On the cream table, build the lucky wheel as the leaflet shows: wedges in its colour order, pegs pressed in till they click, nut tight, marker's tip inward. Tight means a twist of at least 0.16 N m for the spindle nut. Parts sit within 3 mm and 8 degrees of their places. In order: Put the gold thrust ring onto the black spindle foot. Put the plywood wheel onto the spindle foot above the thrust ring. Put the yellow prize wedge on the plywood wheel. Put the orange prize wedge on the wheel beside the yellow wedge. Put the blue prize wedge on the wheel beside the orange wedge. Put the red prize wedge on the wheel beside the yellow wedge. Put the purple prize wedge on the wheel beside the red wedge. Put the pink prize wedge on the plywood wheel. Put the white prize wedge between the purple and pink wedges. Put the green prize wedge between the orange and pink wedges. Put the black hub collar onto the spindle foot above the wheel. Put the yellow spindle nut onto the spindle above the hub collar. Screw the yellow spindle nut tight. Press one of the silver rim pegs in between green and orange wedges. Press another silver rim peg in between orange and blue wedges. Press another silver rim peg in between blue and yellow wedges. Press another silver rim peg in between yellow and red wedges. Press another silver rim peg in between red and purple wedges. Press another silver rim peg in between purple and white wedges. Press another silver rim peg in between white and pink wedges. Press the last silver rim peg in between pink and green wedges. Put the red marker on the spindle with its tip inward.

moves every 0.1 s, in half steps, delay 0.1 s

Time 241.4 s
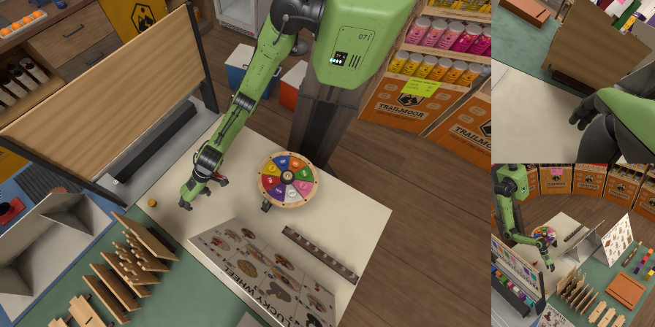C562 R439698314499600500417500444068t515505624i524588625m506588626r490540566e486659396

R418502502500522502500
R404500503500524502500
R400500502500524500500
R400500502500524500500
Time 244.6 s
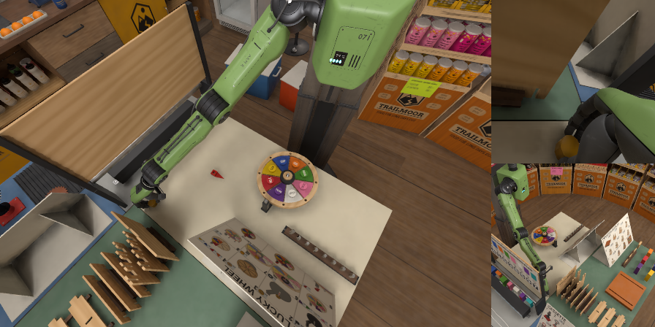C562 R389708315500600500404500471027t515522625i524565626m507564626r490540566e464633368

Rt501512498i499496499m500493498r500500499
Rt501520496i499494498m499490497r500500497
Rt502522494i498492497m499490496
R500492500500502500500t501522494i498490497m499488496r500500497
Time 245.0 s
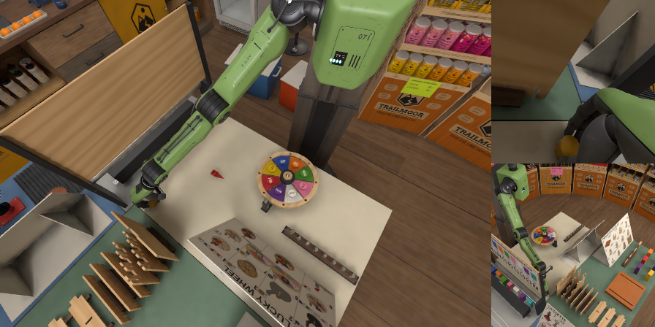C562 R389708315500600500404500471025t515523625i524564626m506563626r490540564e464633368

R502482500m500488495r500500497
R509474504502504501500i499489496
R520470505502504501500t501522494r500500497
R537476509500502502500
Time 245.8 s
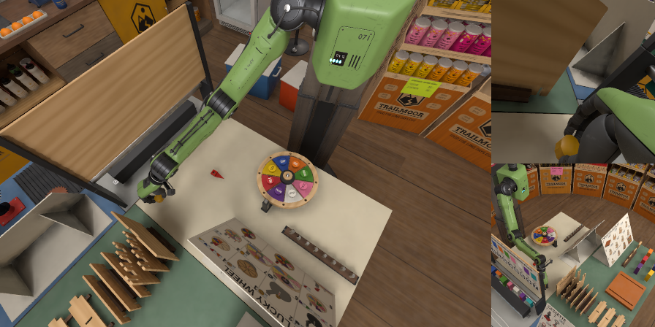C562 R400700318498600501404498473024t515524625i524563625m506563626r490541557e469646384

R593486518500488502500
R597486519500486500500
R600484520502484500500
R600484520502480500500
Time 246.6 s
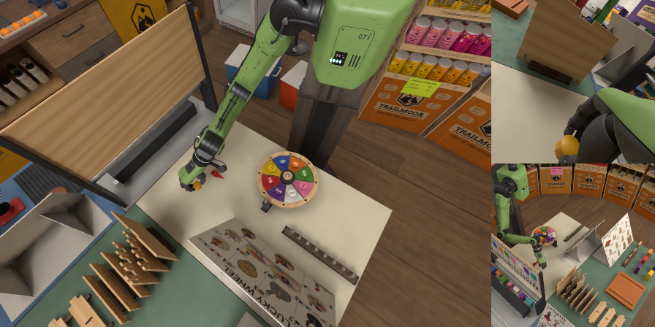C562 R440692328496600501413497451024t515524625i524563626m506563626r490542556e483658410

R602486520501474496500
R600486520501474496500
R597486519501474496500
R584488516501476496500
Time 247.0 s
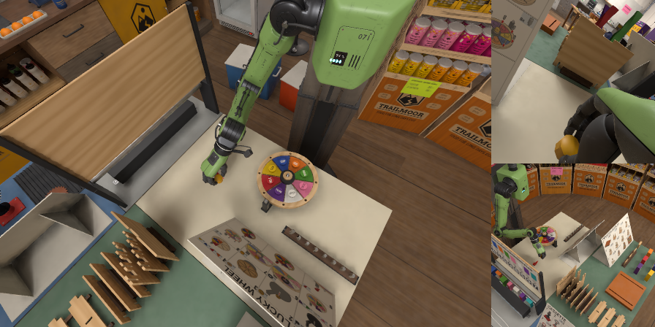C562 R461689333498600500424498435024t515524625i524563626m506563626r490542556e493661419

R569490512501480498500
R549494508500484498500
R532496504500490498500
R517498502
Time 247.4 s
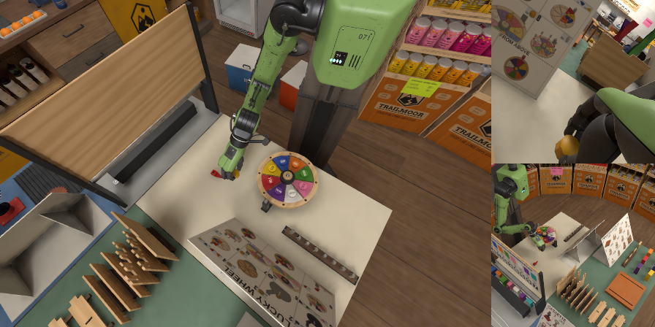C562 R476686336499600500435499424024t515524625i524563626m506563626r490542556e504663423

hold
hold
hold
B498500504
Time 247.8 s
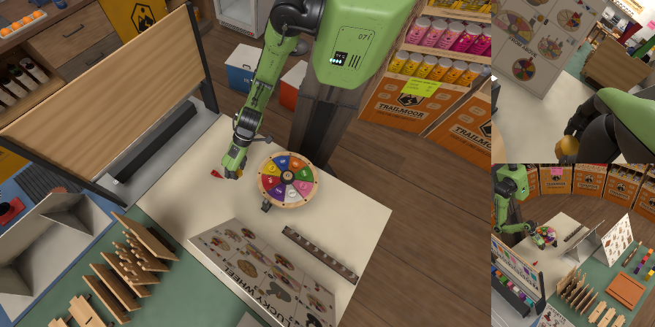C562 R478686336500600500436500423024t515524625i524563626m506563626r490542556e505664423

B493500514
B485500529
R502498501 B478499544
B472499557
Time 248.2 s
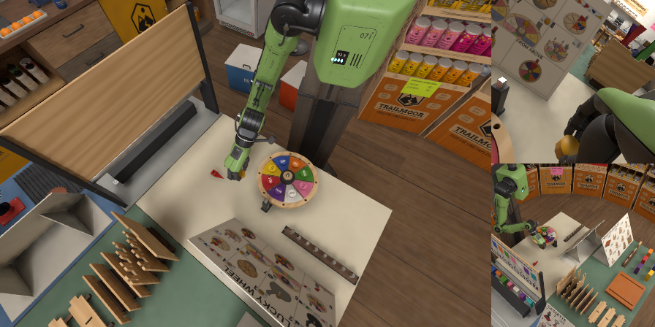C562 R482686335500600500439500420024t515524625i524563626m506563626r490542556e506664423

R502498502 B467498565
R502500500 B464498570
R502500500500498500500 B463498572
B464498570
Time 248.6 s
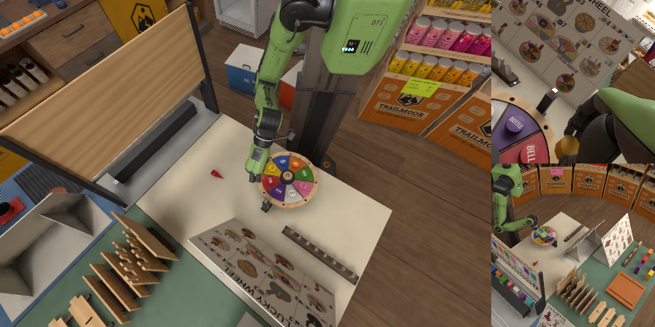C562 R501686333500600500456500410024t515524625i524563626m506563626r490542556e508664424

B467498565
R498500500 B472498556
B477499544
B484499529
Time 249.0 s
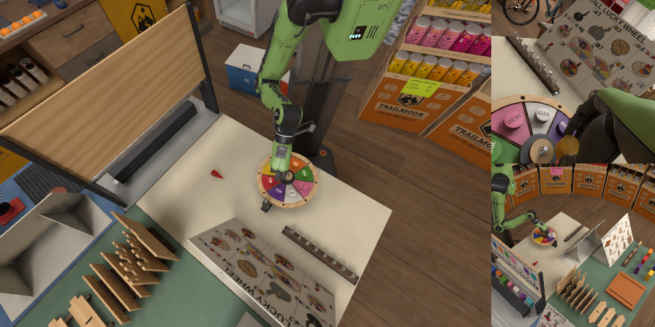C562 R521686335500600500475500403024t515524625i524563626m506563626r490542556e509664425

B493500514
R498500500500502500500
hold
R500502498
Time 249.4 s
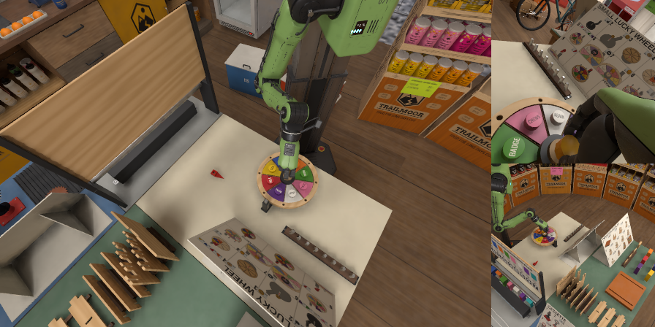C562 R526686337500600500480500402024t515524625i524563626m506563626r490542556e509664426

hold
hold
hold
R500500498500500500500
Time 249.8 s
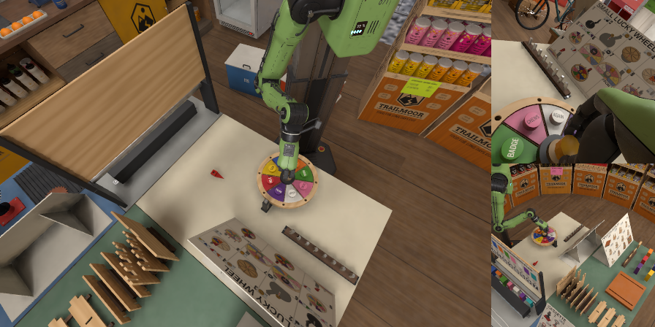C562 R525686336500600500479500402024t515524625i524563626m506563626r490542556e509664426

hold
hold
R501502496500498502500t501523493i498488496r500501499
R502506492498496501500
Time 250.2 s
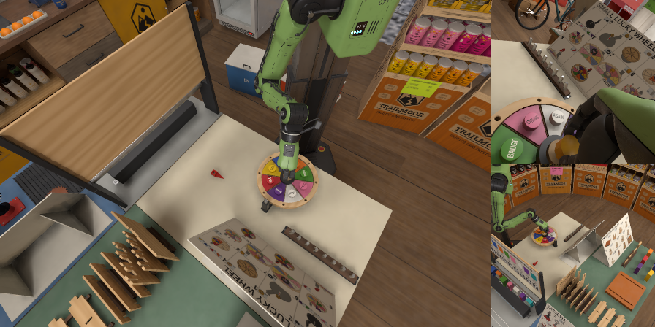C562 R525686336500600500479500402024t515524625i524563626m506563626r490542556e509664426

hold
hold
R502500500
hold
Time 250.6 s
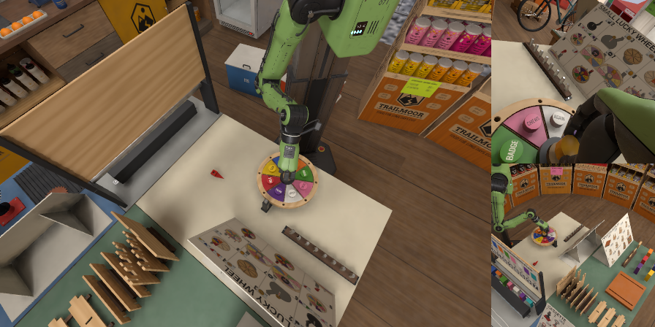C562 R526687335500600499481499402024t515524624i524563625m506563626r490543555e509664426

hold
R500504500500498500500
R500510500
R500512500
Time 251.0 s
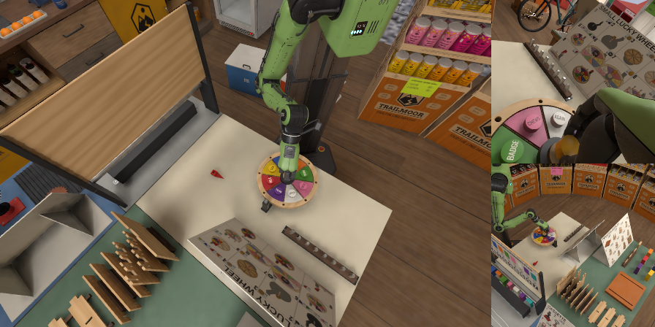C562 R526687335499600499482499402024t515524624i524563625m506563626r490543555e510664426

R500510500500498500500
hold
hold
Rt501518496i498491498m500491497
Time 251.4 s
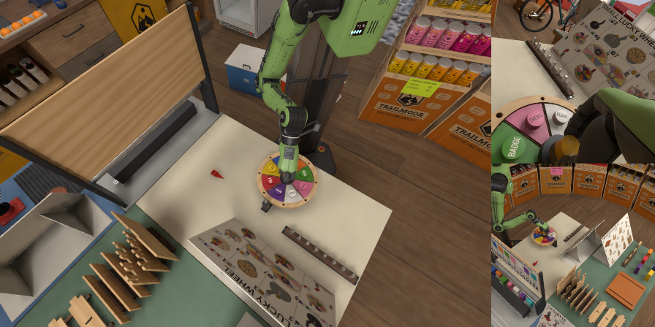C562 R526689335499600499483499402024t514524625i524563626m506563626r490543555e510664427

Rt500506499i499497499m500497499
Rt500499500i500501500m500501500
Rt500498500i500502500m500502500
Rt500497500i500503500m500503500
Rt500496500i500504500m500504500
Rt500490500i500513500m500514499r500498504
Rt501484500i500520500m500521499r500497506
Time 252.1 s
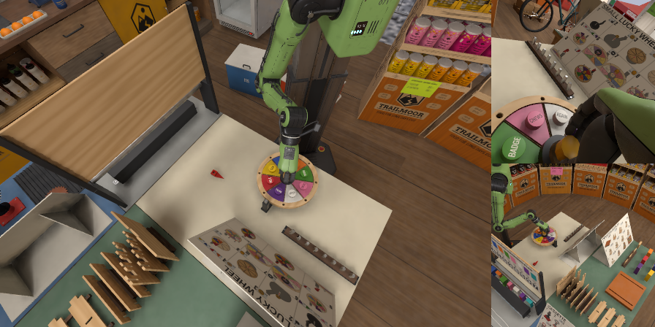C562 R526689335499600499483499402034t514519625i524568626m506568626r490543556e510664427

Rt501484499i500520499m500520499r500498508
Rt501491500
Rt500497500i500505500r500500504
hold
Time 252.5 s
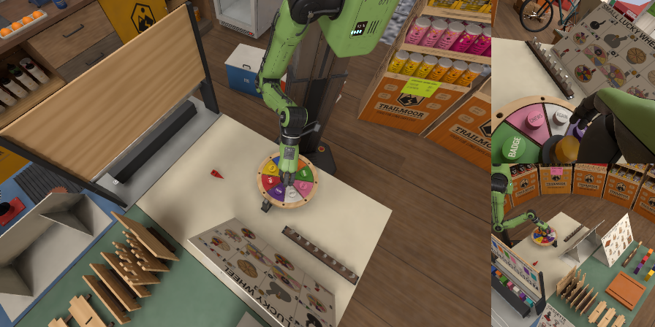C562 R526689335499600499483499402072t515503624i524590625m506590625r490540564e510664427

hold
Rr500500501
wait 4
R501502502
hold
R500500502502502500500
R500500500
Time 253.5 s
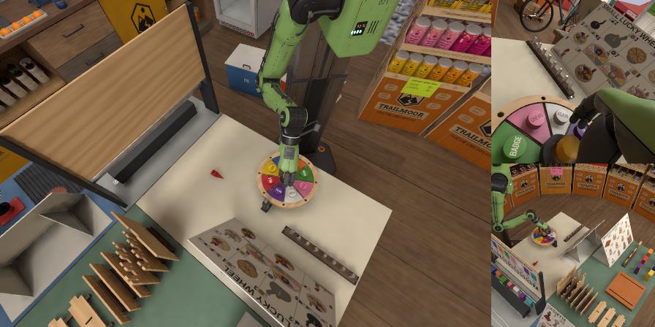C562 R526689335499600499483499402072t515503625i524590626m506591625r490540566e510664428

R500500500
R502500500500500500500
R501500502
hold
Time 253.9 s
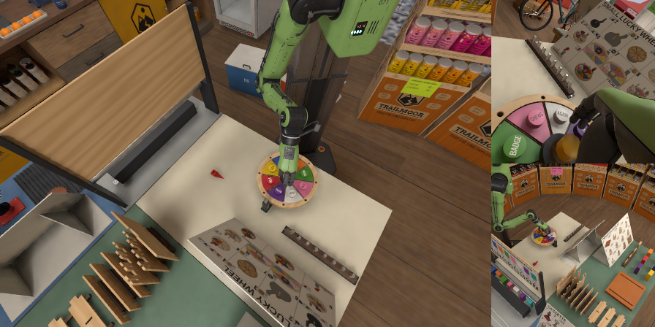C562 R526689336500600500482500402072t515503625i524590626m506591625r490540566e510664427

hold
R500502500
hold
hold
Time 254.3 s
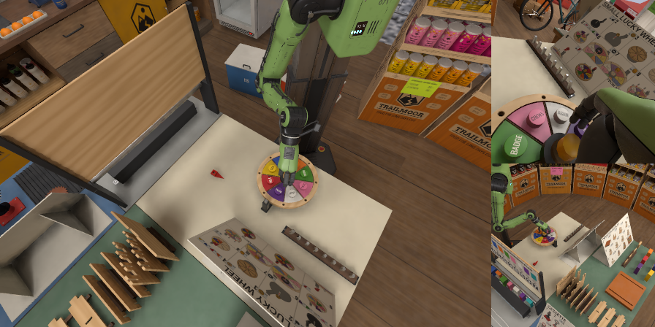C562 R526690336500600500482500402072t515503625i524590626m506591625r490540566e510664428

hold
R500498482500502500500
R503498464
R513500454500498500500
R522500454500494500500
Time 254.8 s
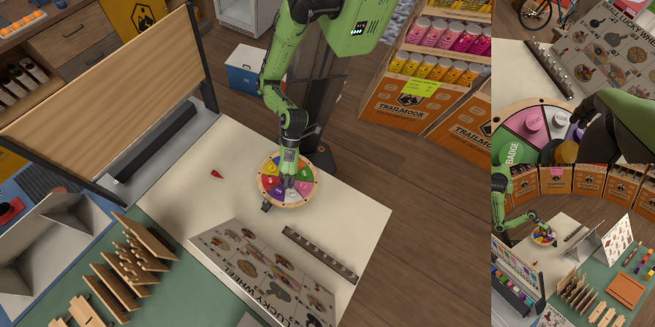C562 R526689332500600500481500402072t515503625i524590626m506591625r490540566e511664424

R511498455500498500500t500501500
R494498455498504500500
R471500466498512500500t498507500
R453502480500518500500t496507500
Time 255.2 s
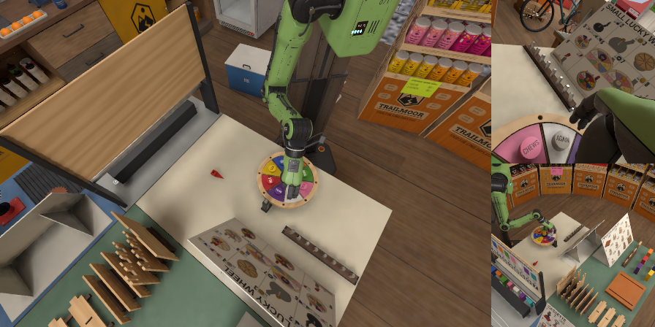C562 R528689323500600500482500402077t518499624i524590626m506591625r490540566e515666414

R448502504500520500500t493505500
R456502528500518500500t493501500
R477500544t495498500
R503500546500498500500t497495500
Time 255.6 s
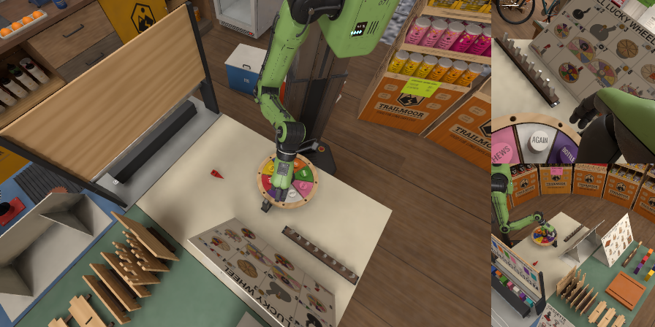C562 R518690322501600500468500405066t514509624i524590626m506591625r490540566e507663414

R529500534500486500500t501493500
R545500517500480500500t503493500
R550498496500478500500t506494500
R545498474500482500500t509497500
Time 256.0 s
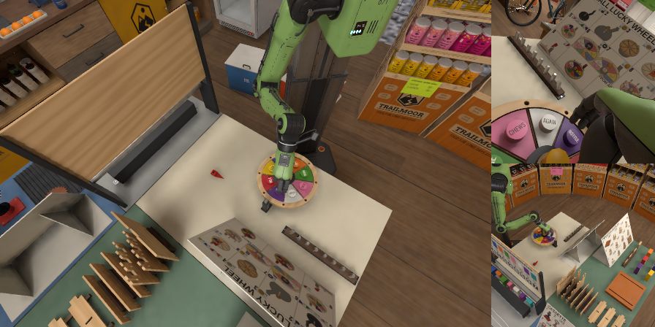C562 R523690330500600500476500403072t507503624i524590626m506591625r490540566e509664421

R524498459500492500500t509502500
R499498452500502500500t507505501
R472500462500512500500t502506500
R453502480500520500500t498506500
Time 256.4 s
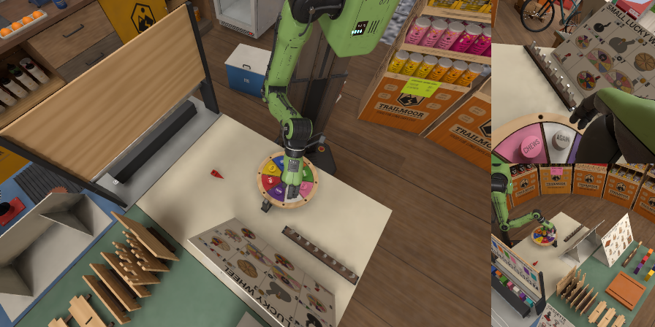C562 R528690323500600500482500402076t519499624i524590626m506591625r490540566e515666414

R449502506500520500500t495504500
R456500526500518500500t493501500
R477500542500508500500t493497500
R501502548500498500500t493493500
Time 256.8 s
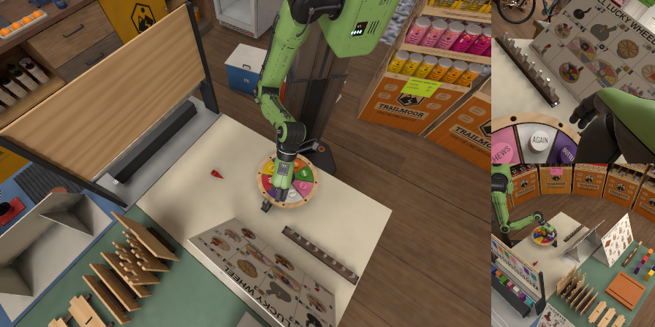C562 R519690322500600500469500405065t520511624i524590626m506591625r490540566e507663414

R527502540500486500500t497489500
R546500522500480500500t501487500
R552500496500478500500t505490500
R547500474500482500500t508495500
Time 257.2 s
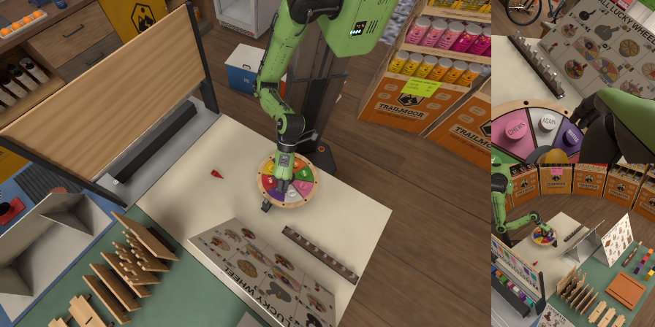C562 R524690330500600500478500402075t508500624i524590626m506591625r490540566e512665420

R524500461t507501501
R496498456498502500500t505504501
R471500466498512500500t501507501
R455500481500520500500t498509501
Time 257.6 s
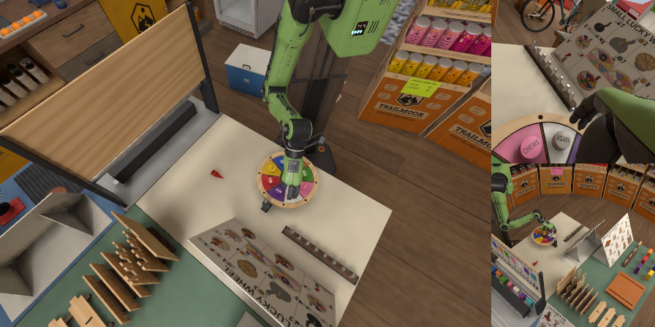C562 R528690323500600500483500402080t519495624i524590626m506591625r490540566e515666415

R450502504500520500500t493509500
R455502526500516500500t491505500
R477504544t489500499
R501502548502498500500t490495499
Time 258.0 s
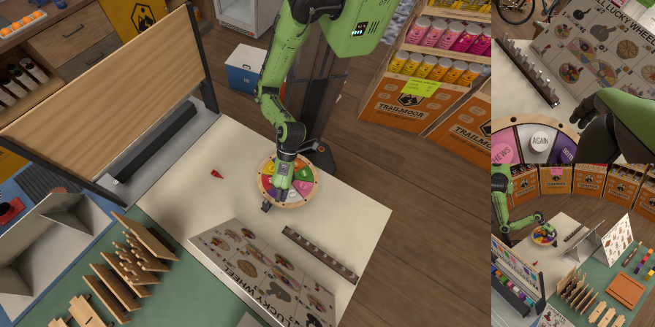C562 R519690322500600500469500405065t521510625i524590626m506591625r490540566e507663414

R527504540502486500500t494490500
R548502524500480500500t499488500
R552500498500478500500t504490500
R543498475500482500500t508495500
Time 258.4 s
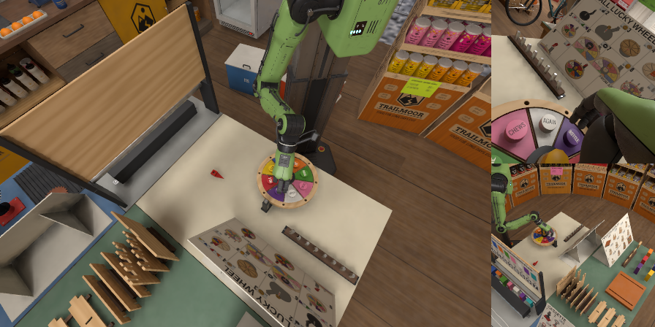C562 R523690330500600500476500403071t505504623i524590626m506591625r490540566e509664421

R522500460t509500501
R499500452498502500500t508504501
R473500460498512500500t503508501
R454500478500520500500t498509501
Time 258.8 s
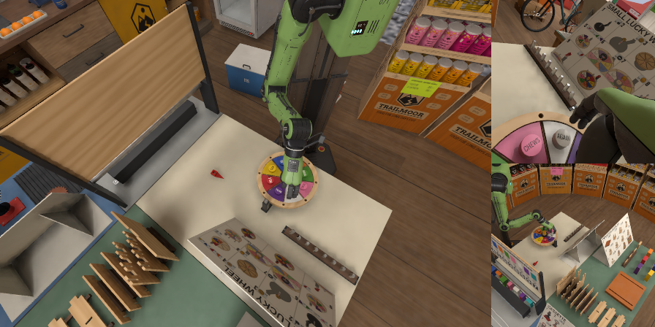C562 R528690323500600500483500402080t519495624i524590626m506591625r490540566e515666415

R450500504500520500500t494509501
R456502526500516500500
R475504543t490501499
R500504549500498500500t491495499
